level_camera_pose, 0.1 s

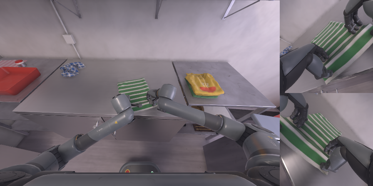R 81 537 393, 0 100 -2, -39 2 92, 40, tips 17 18 124, 26 74 124, 6 74 124, -15 74 121. L -84 537 349, -1 100 -1, 11 -1 -99, 40, tips 16 -18 124, 26 -74 124, 6 -73 124, -15 -73 121. Base. Head 0 49. Camera 554, 0 75 66, 100 0 0
R520634348500600498461502592040t500500500i500500500m500500500r500500500 L479634337499600499511499401040t500500500i500500500m500500500r500500500 B500500500 E500500

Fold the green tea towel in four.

R520635349501600498461502592033t500504500i500496500m500496500r500495500 L479635337499600499511499401032t501497500i500504500m500505500r500505500 E499500
